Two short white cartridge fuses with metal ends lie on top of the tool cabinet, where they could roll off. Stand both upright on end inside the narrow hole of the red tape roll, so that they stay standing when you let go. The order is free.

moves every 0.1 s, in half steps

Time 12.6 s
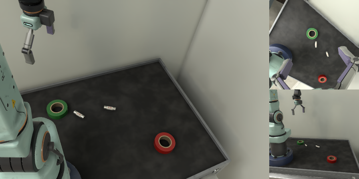C550 R455600356496600506521495598092e463520293

R500500500500500500460
R511508502498500496460
R526520504497498489460
R548544506496496483500
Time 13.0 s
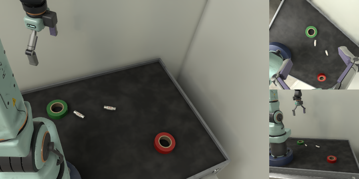C550 R457602357499600505520495598092e463520294

R570568508495496481500
R584588509494496480500
R588600510494496480460
R584604509494494480460
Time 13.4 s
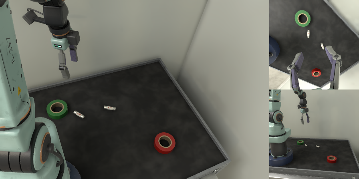C550 R471617359511599501517497598042e464521306

R581608510495494481474
R576610510495494481500
R572612509495496481500
R561608507495496478500
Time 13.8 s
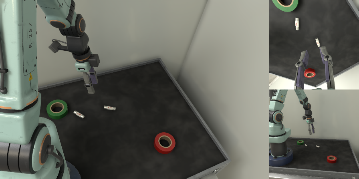C550 R485637360522597498514499599027e466528325

R550600507495496478500
R535584505495496481500
R521566504497496486500e487554563
R509542501499498490500e486536538
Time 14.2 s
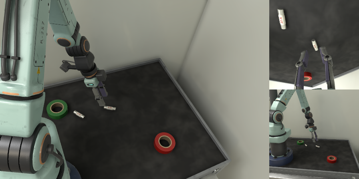C550 R490650361532595496512500599027e466539341

hold
R500506500
hold
hold
R500502500
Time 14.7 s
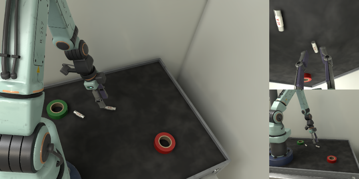C550 R491653361535594496511500599027e465542343

R504516500
R507532500
R508538498
R507534500
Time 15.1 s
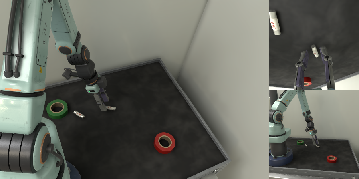C550 R492657361534594496511500599027e466545346

R504524500
R502514501
hold
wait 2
R500500500498498499481
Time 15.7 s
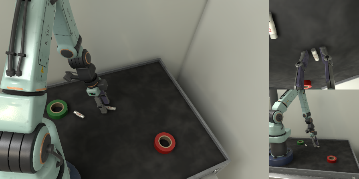C550 R492660361534594496511500599027e466548349

hold
hold
hold
hold
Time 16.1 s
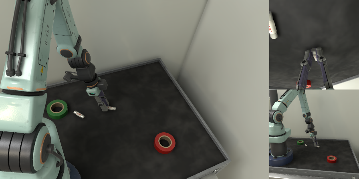C550 R492660361535594496510500599009e466548349

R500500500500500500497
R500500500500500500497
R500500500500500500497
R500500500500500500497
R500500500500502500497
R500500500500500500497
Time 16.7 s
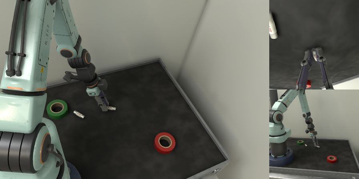C550 R492660361535594496511500599009e466548349

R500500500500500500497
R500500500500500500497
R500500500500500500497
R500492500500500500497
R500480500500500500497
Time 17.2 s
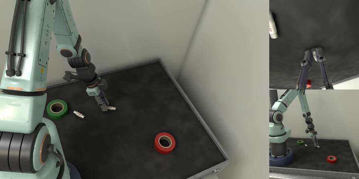C550 R492660361535594496511500599009e466548349

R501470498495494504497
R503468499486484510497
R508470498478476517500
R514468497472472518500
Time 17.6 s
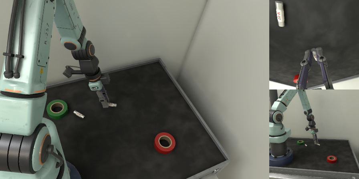C550 R493654361529595491501509600010e468543345

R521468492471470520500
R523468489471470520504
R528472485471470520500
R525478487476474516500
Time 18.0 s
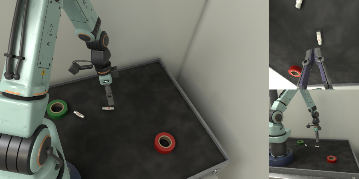C550 R496649359522596480483523596004e471541342

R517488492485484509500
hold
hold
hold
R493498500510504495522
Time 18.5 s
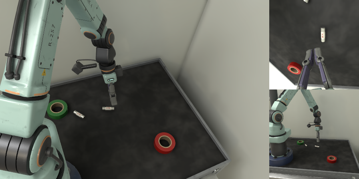C550 R499648358519595476475529593004e473541342

R485498502521508489500
R472504504527512486500
R464512506530514486500
R464520506529514483500
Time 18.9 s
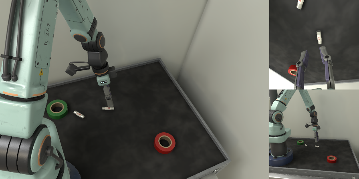C550 R495648359525596487483517597026e470538340

R468522506529512483500
R477522502526512485500
R486518500521510489500
R494512499513506494500
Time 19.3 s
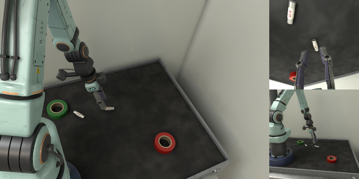C550 R490652359533594500491503600026e466540342

hold
hold
hold
R503516502
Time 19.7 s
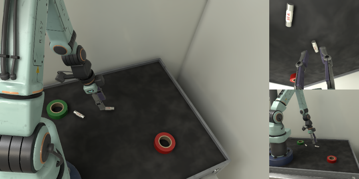C550 R490653359534594503492500600026e465540342

R505532503
R506540501
R504534500
R502524501
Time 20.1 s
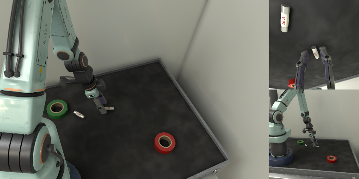C550 R491659359534594503492500600026e466545347

R502514501
hold
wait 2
R500500500500500500481
hold
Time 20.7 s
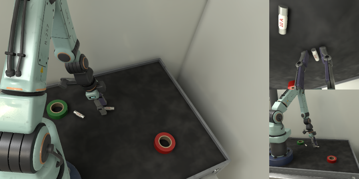C550 R491660360534594503492500600026e466547348

hold
hold
hold
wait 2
R500500500500500500497
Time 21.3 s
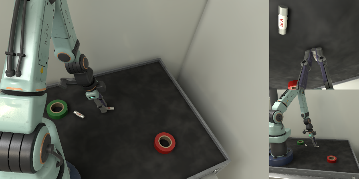C550 R491660360534594503492500600009e466547348

R500500500500500500497
R500500500500500500497
R500500500500500500497
R500500500500500500497
R500500500500500500497
R500500500500500500497
R500500500500500500497
R500500500500500500497
R500500500500500500497
R500500500500500500497
R500492500500500500497
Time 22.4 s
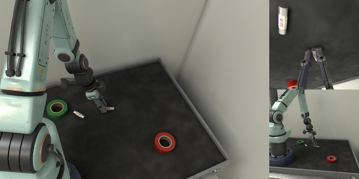C550 R491660360534594503492500600009e466547348

R500480500500500500497
R500470500493494503497
R503468499483486508497
R508468498474476515500
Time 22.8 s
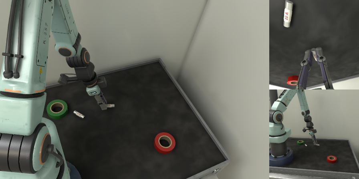C550 R491655360532595499487505599009e467543345

R515466495471472517500
R523464493471470517500
R528466489469470516500
R532472487468470518500
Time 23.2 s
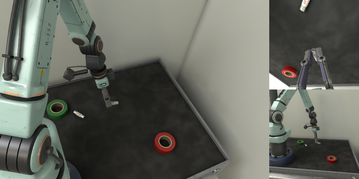C550 R495649358523596486468521593009e471539340

R536476484468472518500
R537480483468472518500
R538482481469472516500
R538484481469470516500
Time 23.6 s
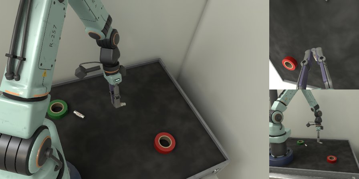C550 R501646355516594471450533580009e474540340

R538486481471470517500
R539488482470470519500
R539490482468470518500
R539490482469470516500
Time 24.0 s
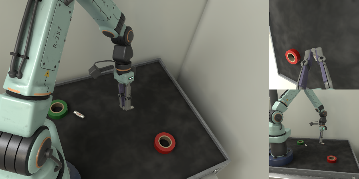C550 R508644352513590458435539565009e476543343

R538492481469470516500
R539494479469470516500
R539496479469470516500
R539496479469470516500
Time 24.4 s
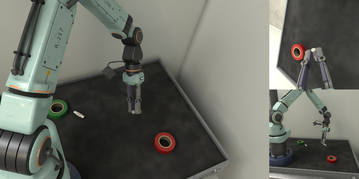C550 R515643348514581443419543541009e476549348

R538496481471472517500
R539498479468472518500
R539500479468470518500
R539500479469470516500
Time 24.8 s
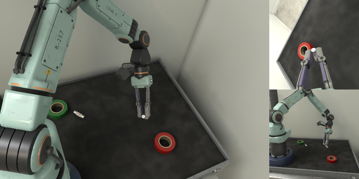C550 R521642345516572432411540521009e475557354

R539502479471470517500
R536502480471470517500
R537504478469470516500
R537504478469470516500
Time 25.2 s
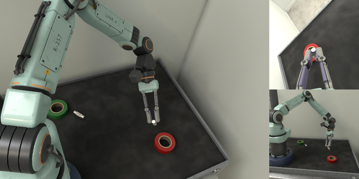C550 R529643341523559423405530494009e472566358

R537508478469470516497
R536510480468470518497
R536512480468470518497
R533514481469472516497
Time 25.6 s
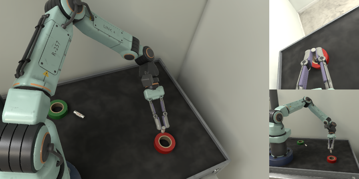C550 R535644337532546417405517472009e470577362

R528518482471472517497
R520520487472472515497
R512518491475476513500
R505514496483482508497
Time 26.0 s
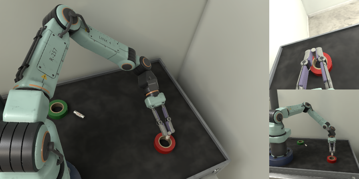C550 R539648335542536416410502456009e466587364

R501508498492492505497
R500502500496496502497
R500500500499500502497
hold
R500500500500500500497
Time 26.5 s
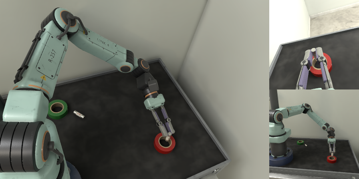C550 R539648335543534417411500454009e465589364

R501502498500500500497
R504504493501500498497
R506506490
R504510493
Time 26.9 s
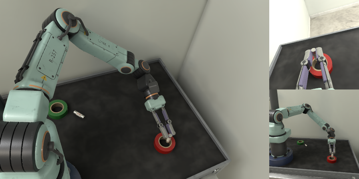C550 R539649334543534417411500454009e466589364

R504516498500500500497
R502522501500500500497
R500526500
R500528500502500501497
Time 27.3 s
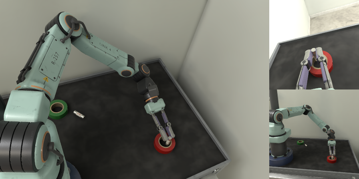C550 R540653334543534417411500454009e467592364

R500526500502500501497
R500520500
R500514500500500500497
R500506500500500500497
